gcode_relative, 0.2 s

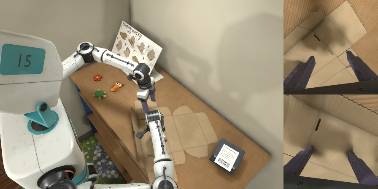R 497 -95 16, 15 -1 -99, 7 100 0, 94. L 552 79 104, 15 -11 -98, 77 63 5, 85. Base. Camera 180 -496 979, 32 58 -75, 87 -49 0

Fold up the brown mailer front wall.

T1 G91 G1 X-0.8 Y-0.1 Z-1.2 A-0.1 B-2.2 C0.0 S95.0
T2 G91 G1 X18.8 Y2.9 Z-12.9 A-1.3 B1.5 C7.5 S84.9
